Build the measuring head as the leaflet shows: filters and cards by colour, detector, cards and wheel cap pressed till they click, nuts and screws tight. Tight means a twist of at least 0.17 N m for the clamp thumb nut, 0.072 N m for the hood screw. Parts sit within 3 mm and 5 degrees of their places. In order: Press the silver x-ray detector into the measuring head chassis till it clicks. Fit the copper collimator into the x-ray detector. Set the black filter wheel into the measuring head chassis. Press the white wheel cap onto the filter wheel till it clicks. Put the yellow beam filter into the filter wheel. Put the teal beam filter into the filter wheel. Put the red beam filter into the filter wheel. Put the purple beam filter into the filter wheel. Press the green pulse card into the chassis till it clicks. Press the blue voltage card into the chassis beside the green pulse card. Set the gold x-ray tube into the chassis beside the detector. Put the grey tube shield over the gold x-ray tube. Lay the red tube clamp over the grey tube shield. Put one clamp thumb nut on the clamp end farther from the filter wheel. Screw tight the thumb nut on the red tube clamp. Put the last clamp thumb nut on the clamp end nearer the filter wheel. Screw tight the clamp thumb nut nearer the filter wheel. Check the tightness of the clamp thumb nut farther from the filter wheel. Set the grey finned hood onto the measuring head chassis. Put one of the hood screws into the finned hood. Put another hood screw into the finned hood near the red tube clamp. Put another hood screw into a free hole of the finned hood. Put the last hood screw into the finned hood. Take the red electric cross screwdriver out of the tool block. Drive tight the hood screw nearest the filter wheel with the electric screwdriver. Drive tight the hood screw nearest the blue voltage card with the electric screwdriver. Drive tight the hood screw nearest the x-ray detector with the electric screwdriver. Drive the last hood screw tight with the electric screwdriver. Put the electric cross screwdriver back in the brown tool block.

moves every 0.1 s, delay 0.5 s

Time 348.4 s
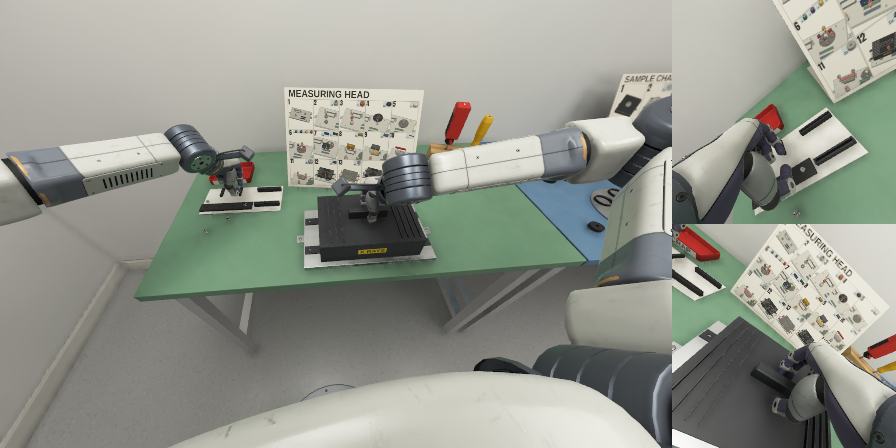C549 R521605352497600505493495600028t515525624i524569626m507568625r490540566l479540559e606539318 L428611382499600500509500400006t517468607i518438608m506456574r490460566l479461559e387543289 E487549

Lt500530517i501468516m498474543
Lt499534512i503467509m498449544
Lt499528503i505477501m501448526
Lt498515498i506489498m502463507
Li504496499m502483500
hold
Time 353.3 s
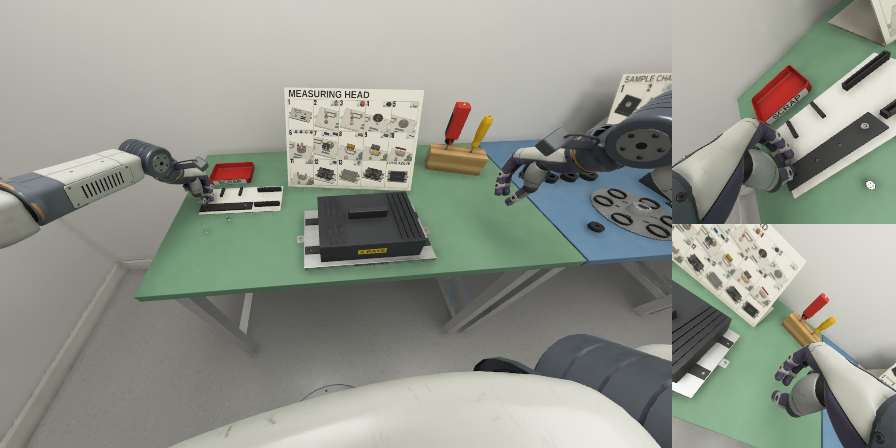C549 R592582344499600500497500600014t515533625i524561625m507562625r490540566l479539559e638566258 L397623384500599490504490401005t515464624i524444625m506444625r490460566l479461560e383554285 E487549

L500495500t500495499i499503500m500501500l500499498
L500490500
L500485500
L500484500t500498500m500502499r500500499
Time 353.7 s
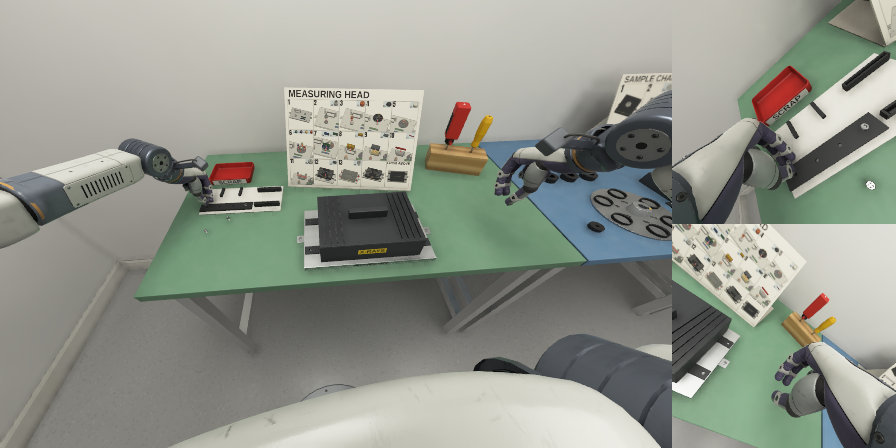C549 R592582344499600500497500600014t515533625i524561625m507562625r490540566l479539559e638566258 L397623384500600490504490401001t515463624i524446626m506448625r490460566l479461559e383554285 E487549

L500489500
hold
hold
Lm500502500
